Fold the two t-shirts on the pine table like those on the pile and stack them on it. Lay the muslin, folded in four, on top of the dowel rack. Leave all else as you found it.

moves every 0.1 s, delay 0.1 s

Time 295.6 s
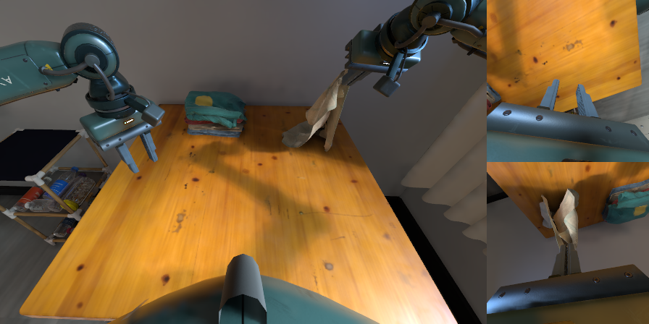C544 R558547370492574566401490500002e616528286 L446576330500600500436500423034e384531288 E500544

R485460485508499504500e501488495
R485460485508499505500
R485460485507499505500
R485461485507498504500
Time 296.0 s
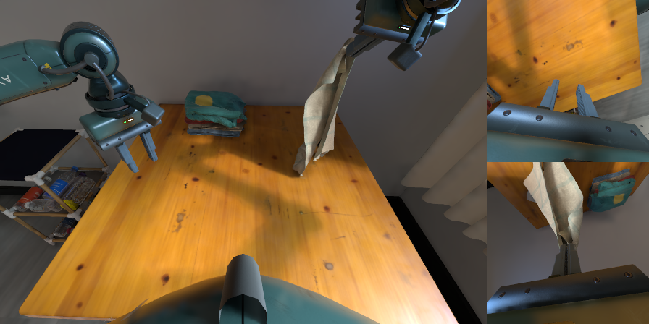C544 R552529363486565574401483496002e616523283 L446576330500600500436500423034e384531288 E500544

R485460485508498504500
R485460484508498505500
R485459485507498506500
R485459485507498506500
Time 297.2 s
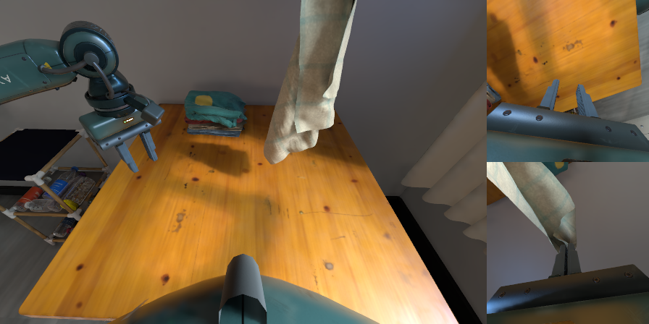C544 R533475344465532588410462479002e610506283 L446576330500600500436500423034e384531288 E500544

R493476491504498503500
R498491497502499501500
hold
hold
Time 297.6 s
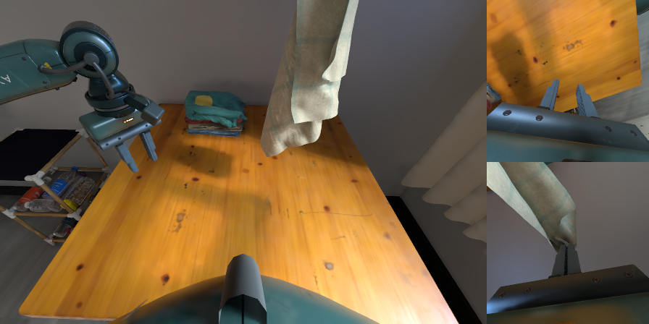C544 R530467341462526589412460475002e607502283 L446576330500600500436500423034e384531288 E500544

hold
hold
E500494
E500474
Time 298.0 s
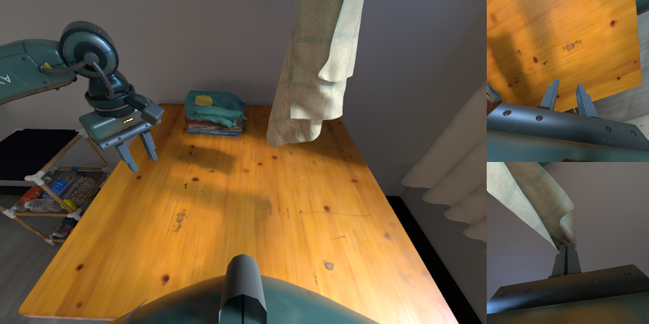C544 R531467341462526589412460475002e607502283 L446576330500600500436500423034e384531288 E500544

E500446
E500424
E500421
E500441
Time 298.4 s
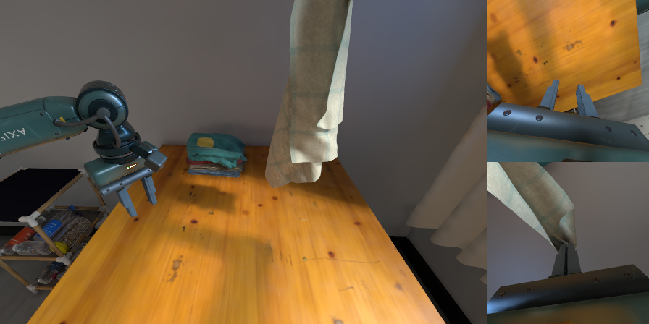C531 R530471339462526589412460474002e607506281 L445580327500600500436500423034e384535286 E500531

hold
hold
hold
hold
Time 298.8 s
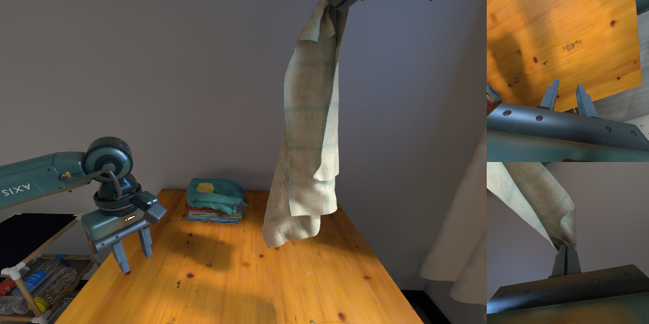C522 R530474338462526589412460474002e607510280 L445583327500600500436500423034e383538285 E500522

hold
hold
hold
hold
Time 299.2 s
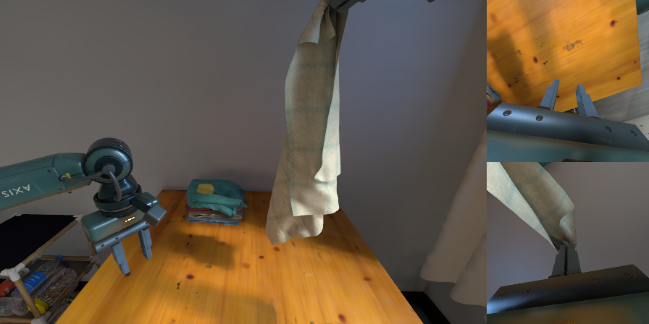C522 R530474338462526589412460474002e607510280 L445583327500600500436500423034e383538285 E500522

hold
hold
hold
hold
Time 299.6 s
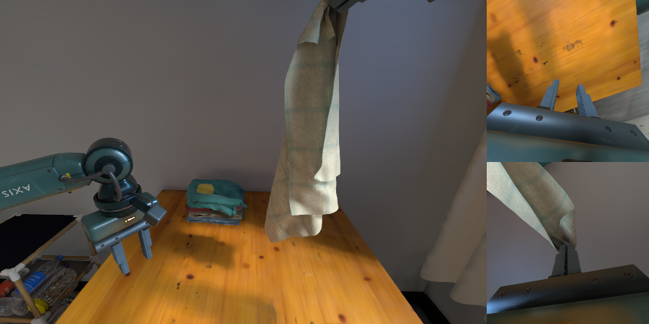C522 R530474338462526589412460474002e607510280 L445583327500600500436500423034e383538285 E500522

hold
hold
hold
hold
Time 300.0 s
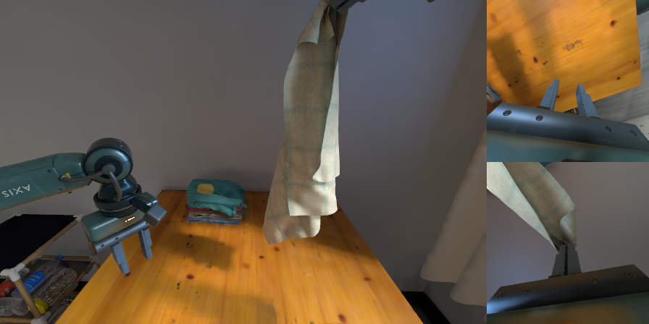C522 R530474338462526589412460474002e607510280 L445583327500600500436500423034e383538285 E500522

hold
hold
hold
hold
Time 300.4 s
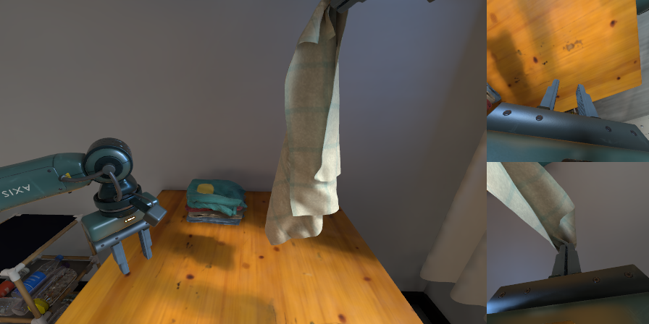C522 R530474338462526589412460474002e607510280 L445583327500600500436500423034e383538285 E500522

hold
hold
L507497500499496493503
L514493501499493487500
L517492501499492484500
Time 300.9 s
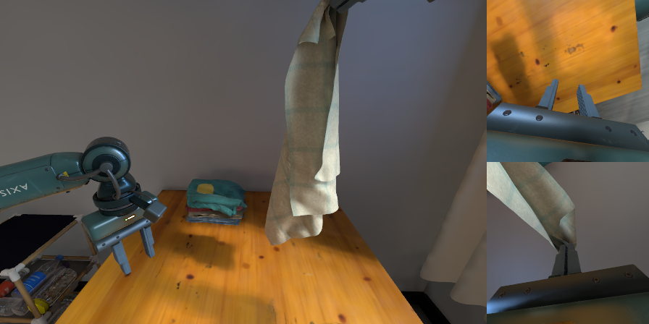C522 R530474338462526589412460474002e607510280 L447582327507600499440504420037e383539284 E500522

L518493501498492484500
L518492501498491484500
L517492501499491484500
L517492500499492484500
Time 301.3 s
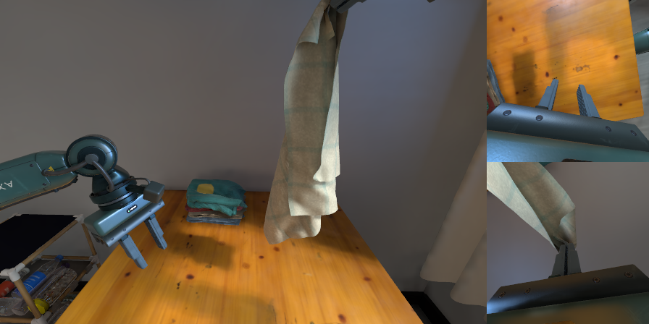C522 R530474338462526589412460474002e607510280 L455579327530595500453515413037e381541282 E500522

L517492500498492484500
L518493501498491484500
L517493501499491484500
L517492501499492484500
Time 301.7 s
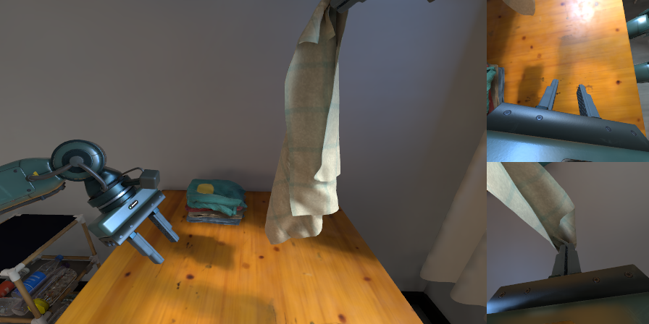C522 R530474338462526589412460474002e607510280 L462576328552586504469523408037e378544279 E500522

L518492501498492484500
L519492502498492484500
L519491502498494484500e497504495
L520490501496495483500
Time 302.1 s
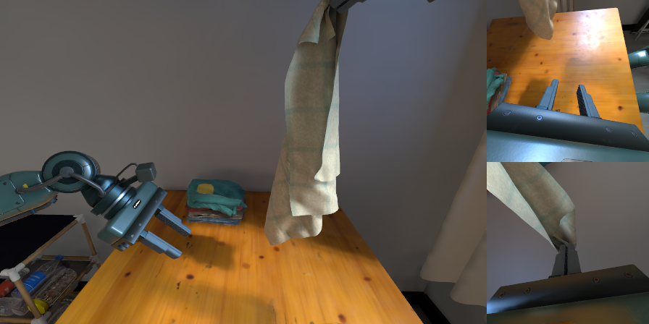C522 R530475338462526589412460474002e607510280 L470572329570571509486526404037e376548276 E500522

L520490502495496483500
L521490503495497483500
L521490503495497483500
L522490502495497483500
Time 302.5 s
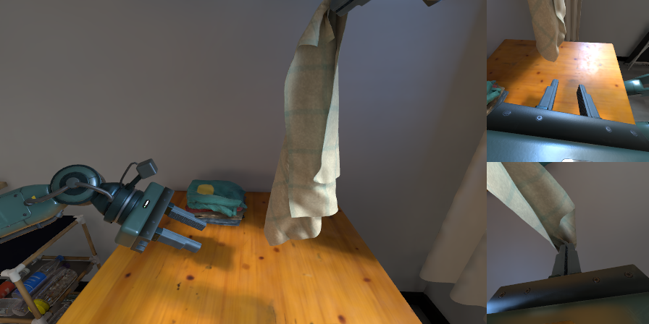C522 R530475338462526589412460474002e607510280 L479568330585552509498521402037e376552276 E500522

L522489502495497483500
L521489503495497483500
L521489503494498482500
L522489503494497482500
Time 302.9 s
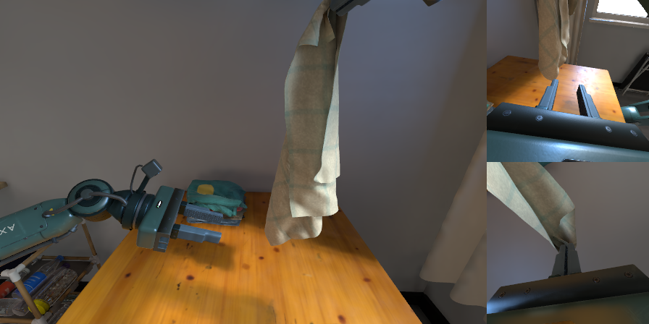C522 R530475338462526589412460474002e607510280 L488564331595530510507513401037e378558278 E500522

L521489503495497483500
L521489502495497483500
L519490502495497484500
L512494501497498490500
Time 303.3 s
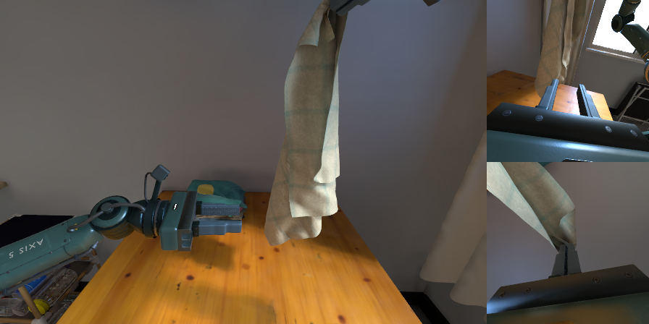C522 R530475338462526589412460474002e607510280 L498559332599506513513502401037e383567280 E500522

L504498501
L500499500
hold
L501500500499500500494
L508501501494498499500
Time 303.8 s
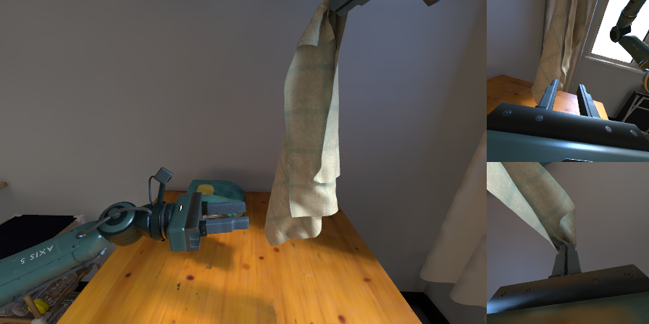C522 R530475338462526589412460474002e607510280 L500558333599500514514500401037e385571281 E500522

L515501502489496498494
R500500500 L518501503486495497495
L517501503486495497500
L517501503486495497500
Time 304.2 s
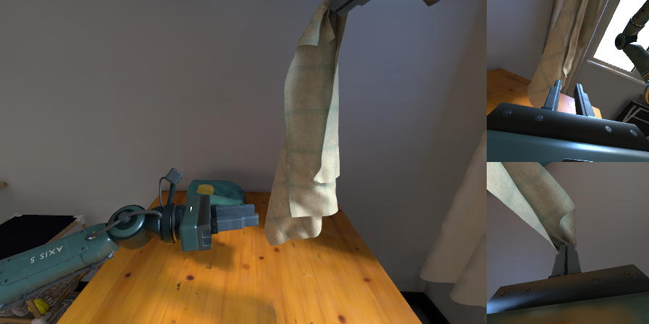C522 R530475338462526589412460474002e607510280 L505559333598499519519486403026e387569284 E500522

L518501503486495497500
L517501503488495498500
L516501503491497499500
L514501503495498499500
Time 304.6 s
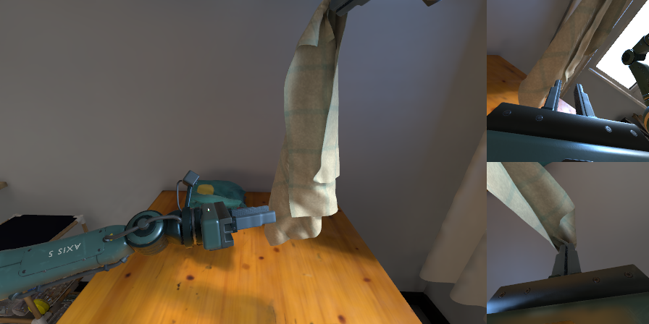C522 R530475338462526589412460474002e607510280 L512559335596499526525466409026e390562290 E500522

L514501504
L514500503
L514499503
L513500504
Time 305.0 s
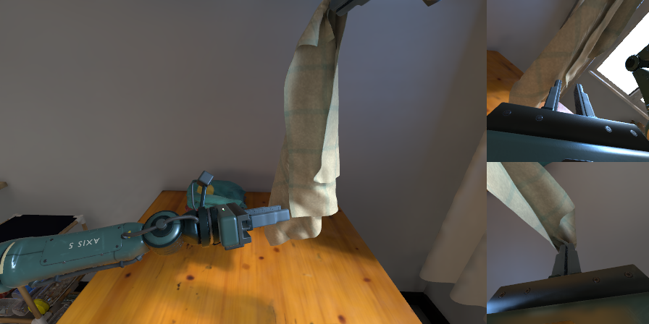C522 R530475338462526589412460474002e607510280 L519559336596500528526462411026e395559295 E500522

L513500504
L514500504
L513500503
L508500502
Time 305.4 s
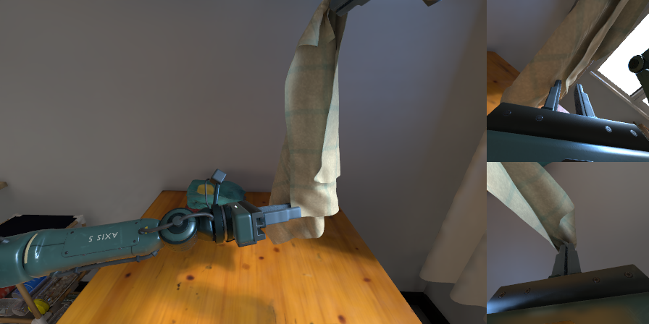C522 R530475338462526589412460474002e607510280 L525559338596500528526462411026e400558298 E500522

hold
hold
hold
hold
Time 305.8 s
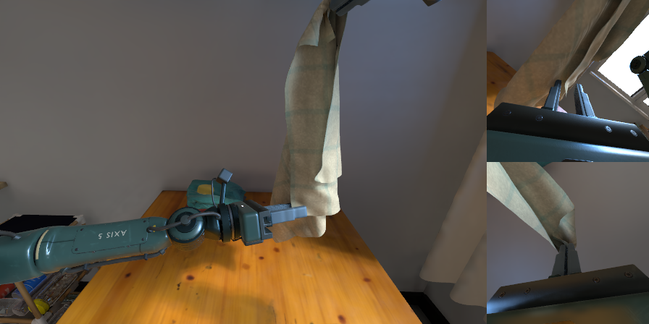C522 R530475338462526589412460474002e607510280 L527559339596500528526462411026e402557300 E500522

hold
hold
hold
hold
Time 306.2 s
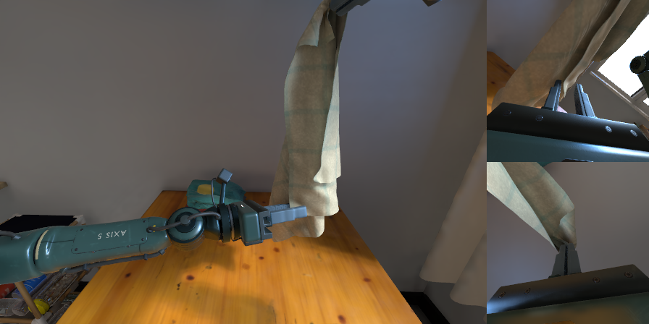C522 R530475338462526589412460474002e607510280 L527559338596500528526462411026e402557300 E500522

hold
hold
L502500501
L504499501
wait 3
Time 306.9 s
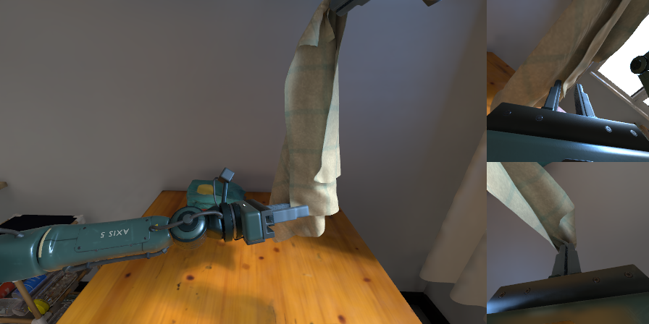C522 R530475338462526589412460474002e607510280 L528559339596500528526462411026e403557300 E500522

L501500500500500500494
hold
L500500500500500500494
L500500500500500500494
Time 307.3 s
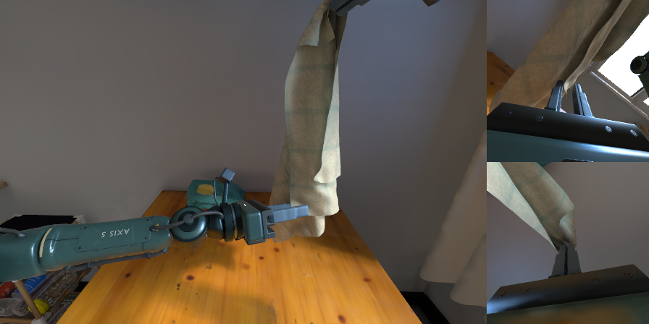C522 R530475338462526589412460474002e607510280 L528559339596500528526462411017e403557300 E500522

L500500500500500500494
L500500500500500500495
hold
L500500500500500500497
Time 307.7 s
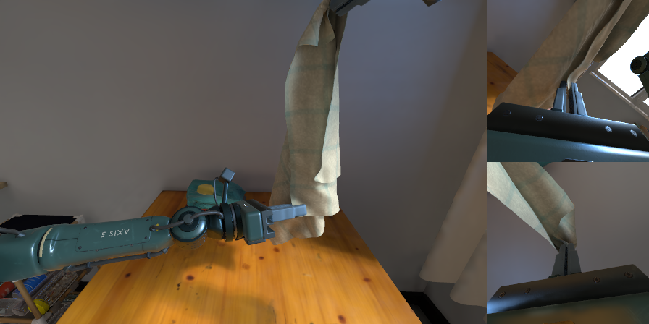C522 R530475338462526589412460474002e607510280 L528559339596500528526462411008e403557300 E500522

hold
L500500500500500500497
hold
hold
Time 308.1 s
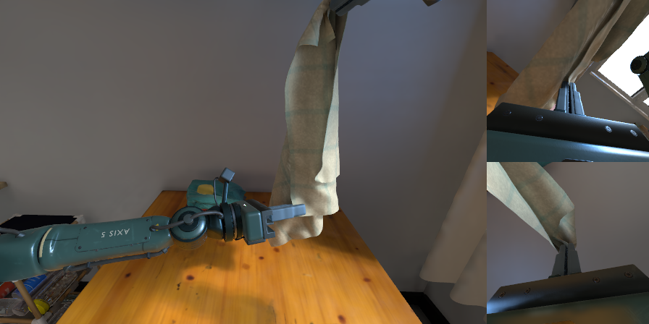C522 R530475338462526589412460474002e607510280 L528559339596500528526462411002e403557300 E500522

L500500500500500500504
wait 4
R504502500498500505500 L491496500506500504500
R508504500496500510500 L482492500512499508500
R509504499495500511500 L478490499515498510500
R509504499494500511500 L479490499515498510500
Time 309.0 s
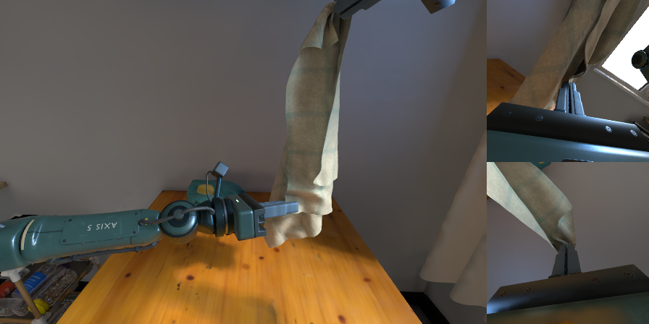C522 R532476338460526588416451476002e609512280 L523557339595504529529475408002e400551299 E500522

R509504500494500511500 L479490500515499510500
R510505500495500510500 L479490500514499510500
R510505500495500510500 L479490500514498510500
R509505500494500511500 L479490499515498510500
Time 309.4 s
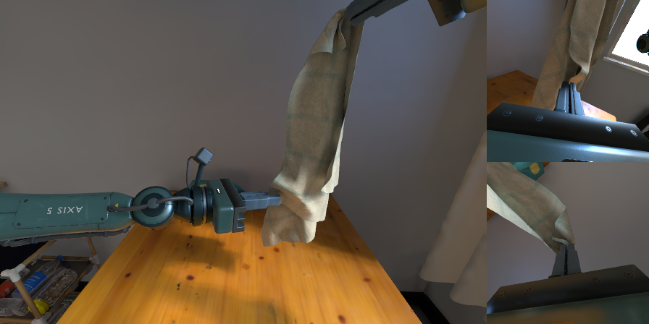C522 R536478338456527586425436481002e612516278 L513552339594511533534500406002e393537294 E500522

R509507500494500511500 L478488500515498510500
R508510500494500511500 L478486501514498510500
R507511499493499512500 L481486500510498510500
R506512499491499514500 L484486500506497509500
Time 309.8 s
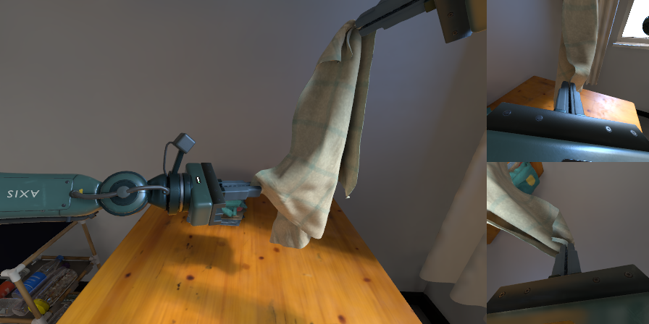C522 R540482337451527583437423488002e616521276 L504546339590517539535525410002e388524286 E500522

R506513500490499515500 L485485501505497508500
R505514500490499515500 L485484501504497508500
R504516500490498514500 L484483501504496508500
R505517500490498514500 L484482501505496508500
